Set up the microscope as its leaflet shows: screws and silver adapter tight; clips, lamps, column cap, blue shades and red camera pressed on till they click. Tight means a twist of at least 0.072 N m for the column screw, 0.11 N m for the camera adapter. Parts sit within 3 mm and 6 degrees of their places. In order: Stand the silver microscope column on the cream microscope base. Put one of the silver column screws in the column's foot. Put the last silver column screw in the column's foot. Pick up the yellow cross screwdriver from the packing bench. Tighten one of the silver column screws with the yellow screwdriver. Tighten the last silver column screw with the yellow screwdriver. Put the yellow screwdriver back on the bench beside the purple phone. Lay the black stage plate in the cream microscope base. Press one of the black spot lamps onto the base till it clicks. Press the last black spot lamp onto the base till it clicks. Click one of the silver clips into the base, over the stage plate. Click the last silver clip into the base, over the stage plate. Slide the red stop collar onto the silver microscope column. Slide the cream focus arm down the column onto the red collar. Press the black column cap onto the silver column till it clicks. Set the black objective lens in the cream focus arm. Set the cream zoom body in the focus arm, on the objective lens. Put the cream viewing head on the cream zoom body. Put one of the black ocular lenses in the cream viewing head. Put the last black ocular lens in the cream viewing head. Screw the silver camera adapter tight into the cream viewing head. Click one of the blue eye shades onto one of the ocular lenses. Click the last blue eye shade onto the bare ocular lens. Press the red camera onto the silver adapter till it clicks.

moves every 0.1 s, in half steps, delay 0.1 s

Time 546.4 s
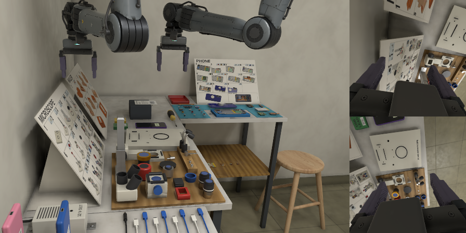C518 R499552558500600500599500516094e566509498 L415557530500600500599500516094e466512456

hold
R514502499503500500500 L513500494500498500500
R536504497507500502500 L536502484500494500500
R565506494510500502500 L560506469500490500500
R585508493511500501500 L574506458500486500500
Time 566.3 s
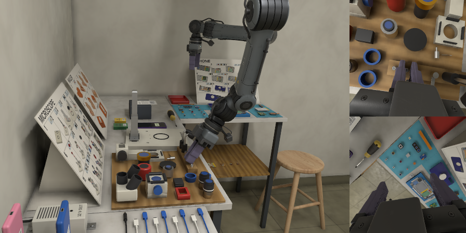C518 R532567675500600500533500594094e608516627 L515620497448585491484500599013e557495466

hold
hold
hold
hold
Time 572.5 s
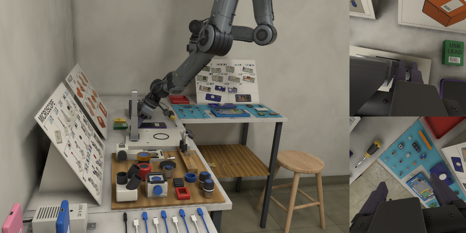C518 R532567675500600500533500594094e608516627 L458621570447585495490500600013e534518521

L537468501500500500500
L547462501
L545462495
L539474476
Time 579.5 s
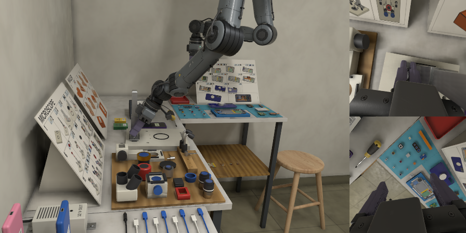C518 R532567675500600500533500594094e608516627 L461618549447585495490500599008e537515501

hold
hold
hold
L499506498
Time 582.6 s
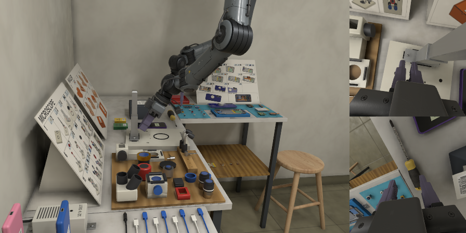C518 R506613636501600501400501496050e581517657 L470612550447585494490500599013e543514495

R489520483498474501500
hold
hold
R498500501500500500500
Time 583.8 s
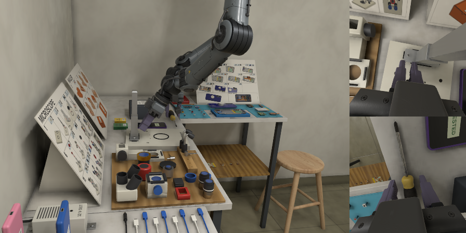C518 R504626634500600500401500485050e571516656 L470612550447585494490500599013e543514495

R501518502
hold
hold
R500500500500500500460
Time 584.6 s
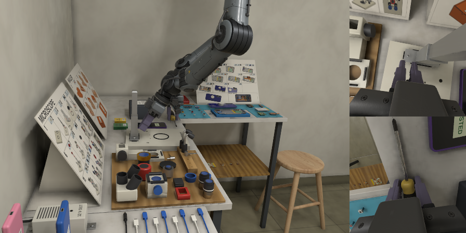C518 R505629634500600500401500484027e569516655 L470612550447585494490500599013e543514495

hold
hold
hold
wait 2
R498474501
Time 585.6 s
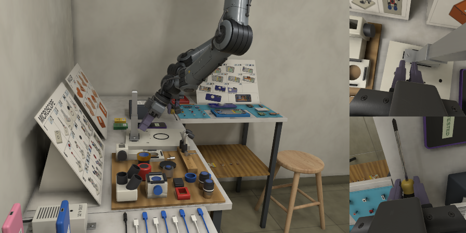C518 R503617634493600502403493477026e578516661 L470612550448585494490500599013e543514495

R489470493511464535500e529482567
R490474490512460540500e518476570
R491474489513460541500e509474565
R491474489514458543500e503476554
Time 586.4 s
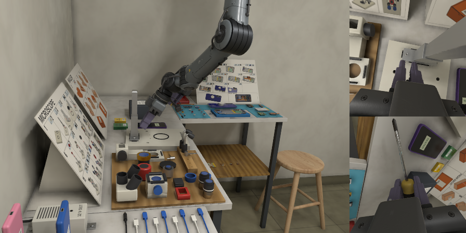C518 R499605629436577497450456425026e582508683 L471607553449586495488499599023e543514494

R493470488514460543500 L521430548504486489500
R491470486513458541500 L523424554506486488500
R492470484513458541500 L523420554506484488500
R495470484513460541500 L523418554504484489500
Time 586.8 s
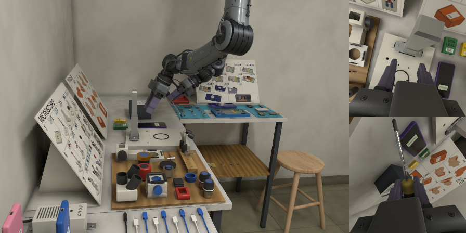C518 R498598626419555481491455411026e582507685 L476591563457590493477496597046e543514497

R497468484513460541500 L523418556504484489500e428498520
R496468483513460541500 L523420556506484488500e404490521
R496470483513458541500 L523420556506484488500e392482526
R499470480513458541500 L525428559504482486500e398478536
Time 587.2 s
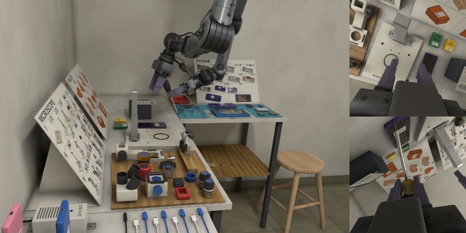C518 R497592622414534462526466410026e580507685 L481575574465593493467495594046e530514499

R502470483513460541500 L529436567505480483500e421484552
R503472485513460541500 L533446576506478482500
R503472485510462538500 L538458585508476481500
R503478487508470529500 L538472591509474480500
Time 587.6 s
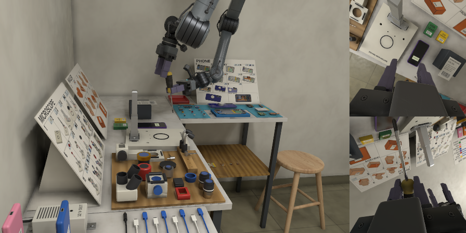C518 R498585618424511436563491423026e574507682 L489561592479598493450495586046e512511514

R504486489508478522500 L540484594509474480500
R503492495504488512500 L543492591509474480500
L538494585509476482500
L530496568507480487500
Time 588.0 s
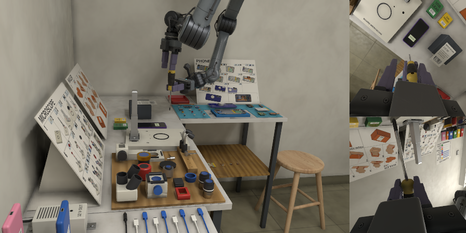C518 R498583617430506429572500430026e572507681 L496559610494600497435498576046e516513529

L521496548505486491500
L510498525503494495500
hold
L500500500500500500500
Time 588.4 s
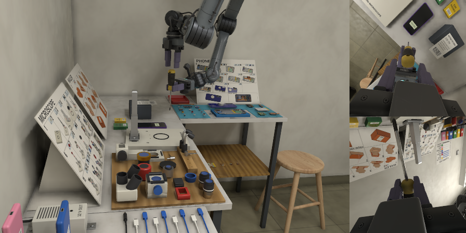C518 R498583617430506429571500430026e571507681 L500558619500600500429500570046e521514540

hold
L499502498
L499520498
L500540500
L501548502
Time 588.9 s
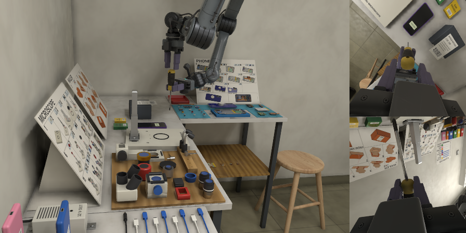C518 R498583617430506429571500430026e571507681 L500562619500600500429500570046e525515541

R500500500 L501542502
L500526500
L499508498500500503500
hold
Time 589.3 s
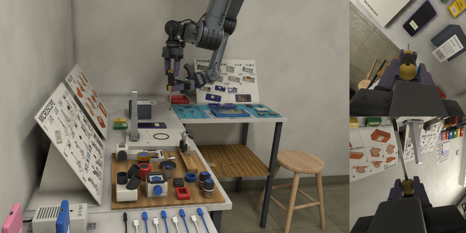C518 R498583617430506429571500430026e571507681 L500568619500600500429500570046e530516542

L498500501500500500460
L500500500500500500460
L500500500500500500460
hold
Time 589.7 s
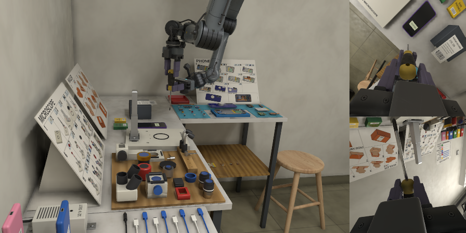C518 R498583617430506429571500430026e571507681 L500568619499600500429500570043e530516542

L500500500500500500460
L501500502500500500490
L500500500500500500490
L500500500500500500490
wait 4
R500500500500500500520
hold
hold
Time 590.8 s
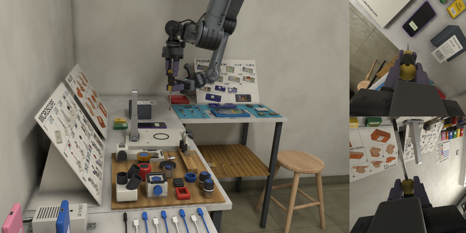C518 R498583617430506429571500430026e572507681 L500568619499600500429500570032e530516542

hold
hold
hold
R508500509
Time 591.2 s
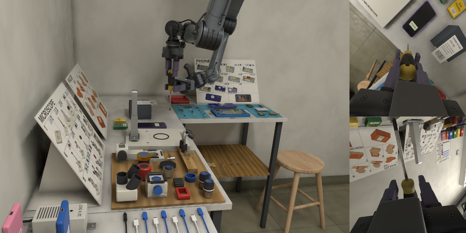C518 R498583617430506429571500430046e572507681 L500568619499600500429500570032e530516542

R522498524
R539498538
R549498548
R548496546
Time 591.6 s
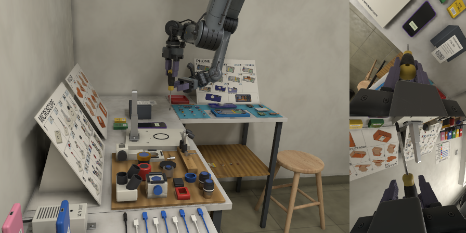C518 R506583624430506429571500430046e576505686 L500568619499600500429500570032e530516542

R539496538
R523498525
R510498510
hold
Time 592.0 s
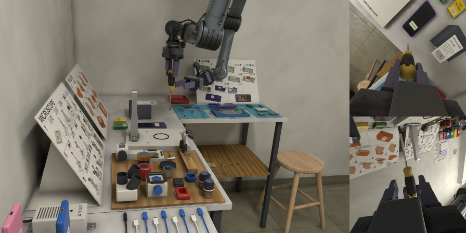C518 R511582630430506429571500430046e580504689 L500568619499600500429500570032e530516542

hold
hold
L486502483500482500500
L469504466500462500500
L454508447500442500500
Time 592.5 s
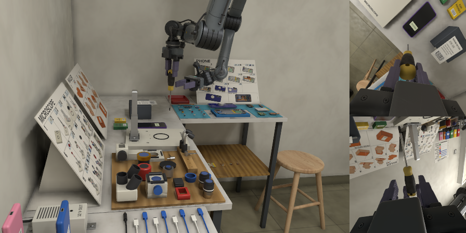C518 R511582630430506429571500430046e580504689 L498569616499600500422500563032e529516540

L447510438497426500500e491502466
L440510430497418500500e494504464
L439510428498416501500e496504467
L439512428498418501500e500504472
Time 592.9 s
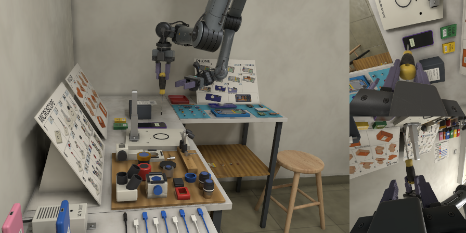C518 R511582630430506429571500430046e580504689 L486571602500600499401500512032e528517533

L439512428497418503500e501502476
L436510428497418503500e500500482
L436510428498418504500e500500487
L440512430498418504500e499500493
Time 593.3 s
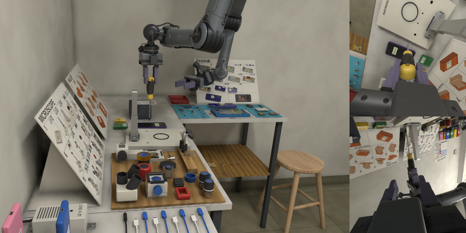C518 R511582630430506429571500430046e580504689 L474573588500600497409499458032e528517530

L445512436497420503500e494500499
L457508450498436501500e494500499
L468504464498454501500e496500501
L485502481498476501500
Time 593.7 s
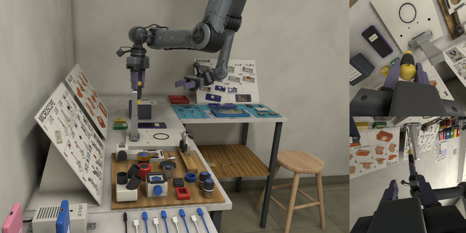C518 R511582630430506429571500430046e580504689 L462576573501600497451497413032e528517529

hold
L500500500
hold
hold
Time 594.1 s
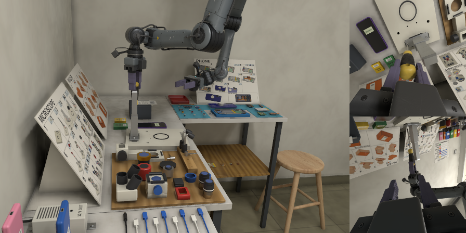C518 R511582630430506429571500430046e580504689 L461576572501600496457497410032e528517529

L500506500
L501512502
L503514500
L500512500
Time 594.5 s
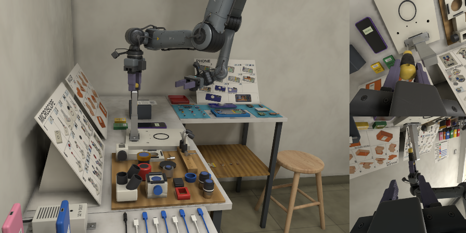C518 R511582630430506429571500430046e580504689 L461578572501600496456497410032e529517531

hold
L500508500
hold
hold
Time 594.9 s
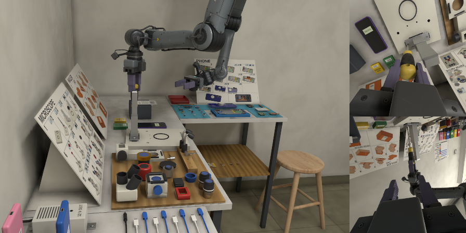C518 R511582630430506429571500430046e580504689 L460578572501600496456497410032e529517532

hold
L503506497502544499500
L503506497500590497500
L503504497500606497500
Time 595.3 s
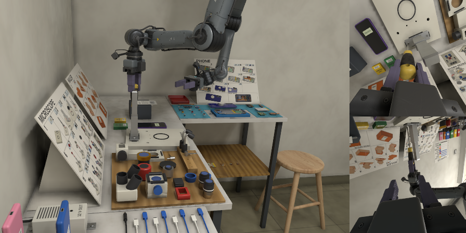C518 R511582630430506429571500430046e580504689 L460578572501600497437498422032e531518531

L503504497499606496500
L502504499499608496500
L502506499500608497500
L500506497500608497500
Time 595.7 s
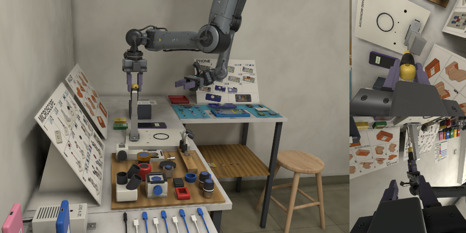C518 R511582630430506429571500430046e580504689 L460578572501600496400501492032e535518529

L500504497500608497500
L500504497500608497500
L502504499500608497500
L500504500502608496500
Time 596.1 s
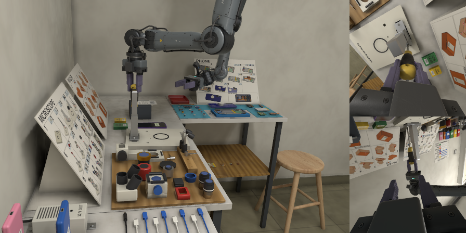C518 R511582630430506429571500430046e580504689 L460578572500600496419503559032e537519527

L500504500501608494500
L503504500499608496500
L503504500500606497500
L502504499502608496500
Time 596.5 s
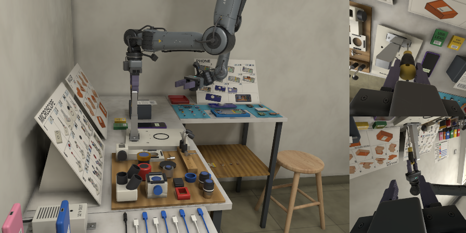C518 R511582630430506429571500430046e580504689 L460578572500600496497504600032e538519528

L502504499501608494500
L500504500499608496500
L502504499500608497500
L502504499500608497500
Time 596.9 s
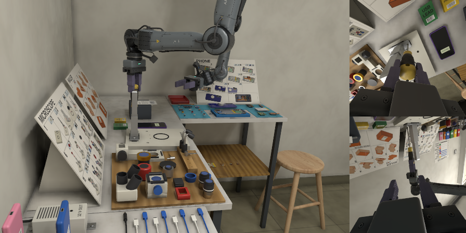C518 R511582630430506429571500430046e580504689 L460578572501600496570502571032e537519530

L502504499500608497500
L500504500499608496500
L500504500500608497500
L502504499500608497500
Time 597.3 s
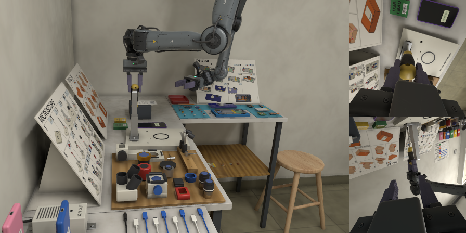C518 R511582630430506429571500430046e580504689 L460578572501600496600499498032e534518532

L502504499500608497500
L499504498500608497500
L499504498500608497500
L500504500500608497500e487498497
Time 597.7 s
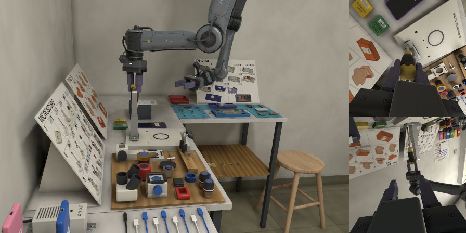C518 R511582630430506429571500430046e580504689 L460578572501600496567496426032e529517534

L502504499502606496500e501502494
L502504499502608496500e504502492
L502504499502608496500e499500493
L502504499502608496500e499500496
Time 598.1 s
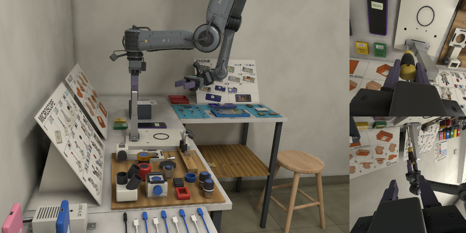C518 R511582630430506429571500430046e580504689 L460578572500600496492496400032e529517533

L502504499502608496500e497500497
L502504499499608496500e495498497
L501502502499600496500e493498498
L500494500500562497500
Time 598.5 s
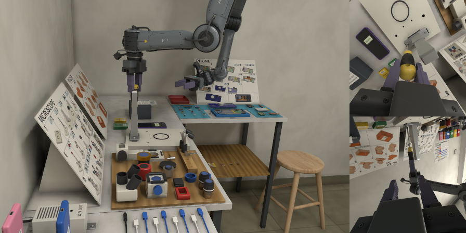C518 R511582630430506429571500430046e580504689 L460578572500600496423498436032e528517533

L502488499500514500500
L500488500500458503500
L500496500500414503500
L499498498500394503500
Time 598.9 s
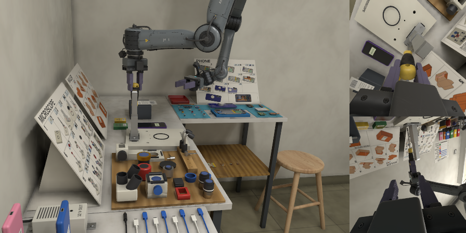C518 R511582630430506429571500430046e580504689 L461577572500600496427498432032e531517535

L500500500499390506500
L500498500499390506500
L502500499498390504500
L500500500499392506500
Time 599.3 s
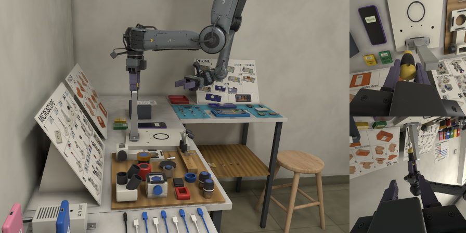C518 R511582630430506429571500430046e580504689 L461576572501600496502496400032e536518532

L500500500499392506500
L500500500498390504500
L498500501498390504500
L500498500499392506500
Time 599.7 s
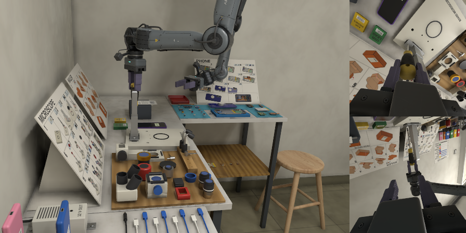C518 R511582630430506429571500430046e580504689 L461577572501600496576497435032e537519529

L502500499501392504500
L500500500501390504500
L498498501498390504500
L500500500498392504500
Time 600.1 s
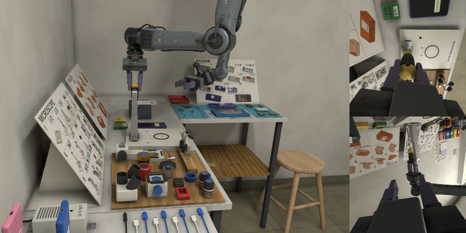C518 R511582630430506429571500430046e580504689 L461577572500600497599500512032e538519528

L499500498498392504500
L500500500500390503500
L498498501501390504500
L501500502499392506500
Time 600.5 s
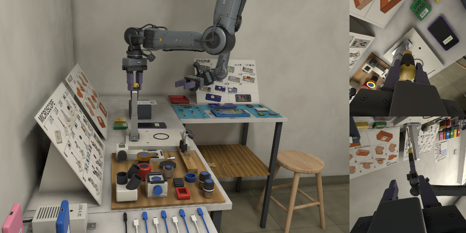C518 R511582630430506429571500430046e580504689 L460576572501600497557502582032e537519527

L502500499498392504500
L499500498498390504500e475498505
L497498500500392503500
L500500500500392503500
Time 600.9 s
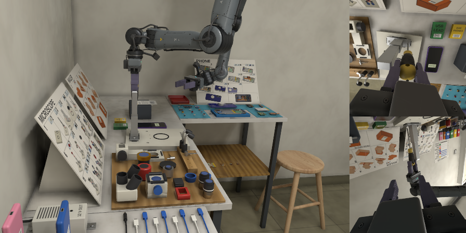C518 R511582630430506429571500430046e580504689 L460577572500600496478504597032e533518528

L501500502498390504500
L500500500498390504500
L497498500499390506500
L500500500499390506500e488496507
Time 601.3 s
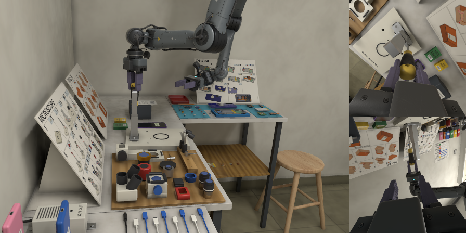C518 R511582630430506429571500430046e580504689 L460577572500600496413502548032e528517530

L501500502498392504500e496498501
L502500499500392503500e500500497
L499500498501398504500e500500500
L500500500500436503500
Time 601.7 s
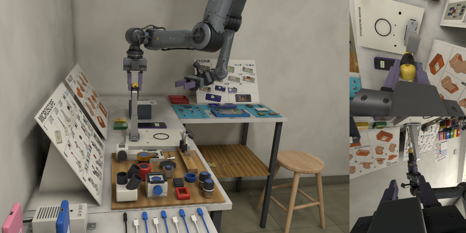C518 R511582630430506429571500430046e580504689 L460577572500600496405499469032e528517531

hold
L500498500500496500500
hold
hold
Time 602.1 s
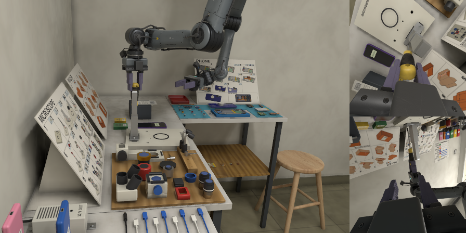C518 R511582630430506429571500430046e580504689 L461576572500600496413498451032e527517531

L500504500500502500500
L500506500
L500510500
L500510500
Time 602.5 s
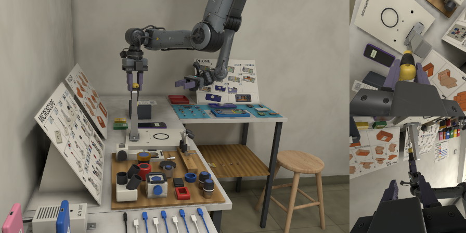C518 R511582630430506429571500430046e580504689 L461577572500600496413499452032e528517532

L500508500
L500504500500508500500
L502504499500546497500
L502504499500588497500
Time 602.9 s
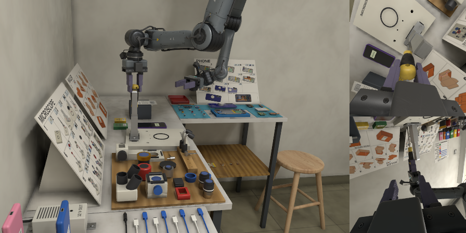C518 R511582630430506429571500430046e580504689 L460578572501600496409499458032e529517532

L502504499500606497500
L500504497500612497500
L500504497500612497500
L499504498500612497500
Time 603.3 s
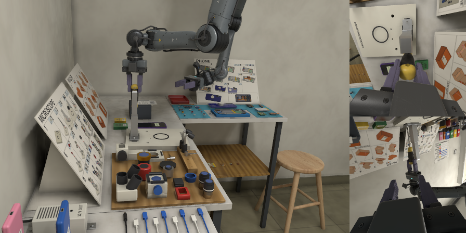C518 R511582630430506429571500430046e580504689 L461578572501600496406502535032e534518529

L500504500502612496500
L500504500502610496500
L500504500500610497500
L500504500500612497500
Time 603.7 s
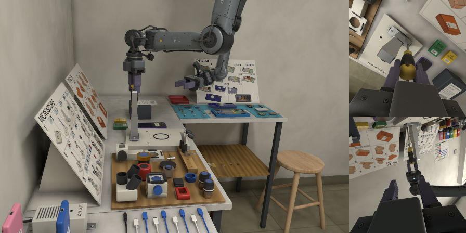C518 R511582630430506429571500430046e580504689 L460578572501600496463504593032e536519528

L502504499502612496500
L503504500501612494500
L503504500499612496500
L502504499499612496500
